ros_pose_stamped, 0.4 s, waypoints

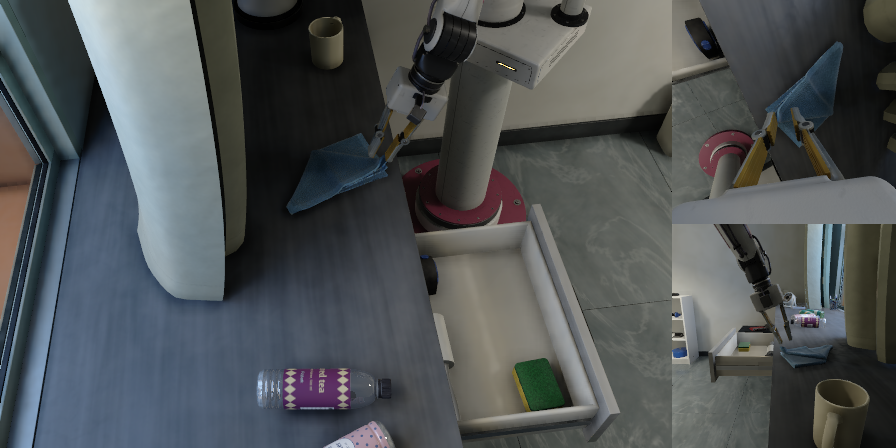R 606 91 215, 29 -27 -92, 58 -72 40, 26. Camera 1349 605 1179, -45 -39 -80, -62 78 -3
pose: {position: {x: 0.6059, y: 0.0908, z: 0.2150}, orientation: {x: 0.921, y: 0.331, z: 0.095, w: 0.181}}
gripper: {position: 0.0262}

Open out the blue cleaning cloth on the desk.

pose: {position: {x: 0.6175, y: 0.0820, z: 0.2251}, orientation: {x: 0.940, y: 0.333, z: 0.062, w: 0.034}}
gripper: {position: 0.0322}
